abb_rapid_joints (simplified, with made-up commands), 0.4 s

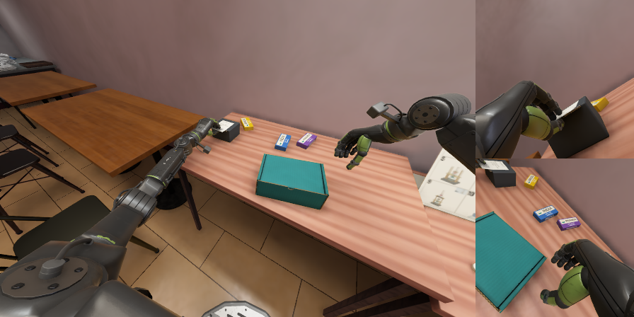R joints 87 37 -68 79 83 -76 25, 592 -147 160, -17 18 -97, 94 33 -10, 52, tips 15 13 125, 21 80 125, 4 80 126, -13 81 122, -28 83 109. L joints 44 35 -19 55 -51 15 90, 743 394 83, 84 -13 -53, -53 9 -85, 3, tips 15 -35 124, 21 -56 125, 4 -52 125, -12 -52 122, -28 -56 109. Torso joints 291. Base. Camera 102 32 489, 72 28 -64, 36 -93 0
T_ROB_R: MoveAbsJ [87.4,37.0,-68.3,78.5,83.0,-75.9,25.4], v10, fine, tool0;
T_ROB_R: g_MoveTo 52.1;
T_ROB_R: Set_thumb [15.2,13.0,124.8];
T_ROB_R: Set_index [21.3,80.0,125.4];
T_ROB_R: Set_middle [4.1,80.3,125.5];
T_ROB_R: Set_ring [-12.5,80.7,121.9];
T_ROB_R: Set_little [-27.7,82.6,109.3];
T_ROB_L: MoveAbsJ [43.7,35.4,-19.5,55.2,-50.6,15.0,90.2], v10, fine, tool0;
T_ROB_L: g_MoveTo 3.2;
T_ROB_L: Set_thumb [15.1,-35.5,124.4];
T_ROB_L: Set_index [20.6,-55.5,125.4];
T_ROB_L: Set_middle [4.3,-51.9,125.5];
T_ROB_L: Set_ring [-12.4,-51.8,121.9];
T_ROB_L: Set_little [-27.5,-55.8,109.1];
Set_torso [290.5];
Set_base [0.0,0.0,0.0];

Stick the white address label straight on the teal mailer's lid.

T_ROB_R: g_MoveTo 51.7;
T_ROB_R: Set_thumb [15.1,13.0,124.8];
T_ROB_R: Set_index [21.3,80.2,125.4];
T_ROB_R: Set_middle [4.1,80.4,125.1];
T_ROB_R: Set_ring [-12.5,80.9,121.9];
T_ROB_R: Set_little [-27.7,82.7,109.3];
T_ROB_L: MoveAbsJ [45.6,37.5,-23.4,56.5,-50.6,13.1,94.0], v40, fine, tool0;
T_ROB_L: g_MoveTo 0.0;
T_ROB_L: Set_thumb [16.0,-45.5,121.5];
T_ROB_L: Set_index [20.6,-49.4,124.0];
T_ROB_L: Set_middle [3.9,-48.9,124.1];
T_ROB_L: Set_ring [-12.4,-49.1,121.4];
T_ROB_L: Set_little [-27.1,-51.4,109.2];
Set_base [0.0,-0.1,0.0];
